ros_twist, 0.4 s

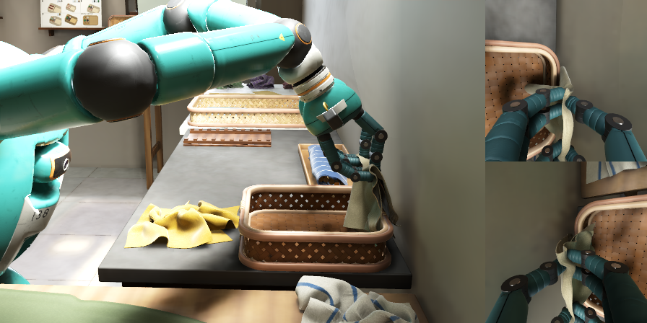R 719 -150 141, 57 -1 -82, -82 0 -57, 0, tips 0 -7 143, 12 7 145, -12 8 145. L 716 -61 139, 57 -1 -83, 82 -1 57, 0, tips 0 7 143, 12 -9 145, -12 -9 145. Base. Camera 554 -991 391, -4 96 -27, 100 4 0

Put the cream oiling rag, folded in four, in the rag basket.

right_twist: {linear: {x: -0.015, y: -0.001, z: -0.010}, angular: {x: 0.00, y: 0.02, z: -0.02}}
right_gripper: {position: 0.000}
right_thumb: {thumb_x: 0.000, thumb_y: 0.000, thumb_z: 0.000}
right_index: {index_x: 0.000, index_y: 0.000, index_z: 0.000}
right_middle: {middle_x: 0.000, middle_y: 0.000, middle_z: 0.000}
left_twist: {linear: {x: -0.015, y: 0.002, z: -0.011}, angular: {x: 0.00, y: 0.00, z: 0.00}}
left_gripper: {position: 0.000}
left_thumb: {thumb_x: 0.000, thumb_y: 0.000, thumb_z: 0.000}
left_index: {index_x: 0.000, index_y: 0.000, index_z: 0.000}
left_middle: {middle_x: 0.000, middle_y: 0.000, middle_z: 0.000}
cmd_vel: {linear: {x: 0.000, y: 0.000}, angular: {z: 0.000}}
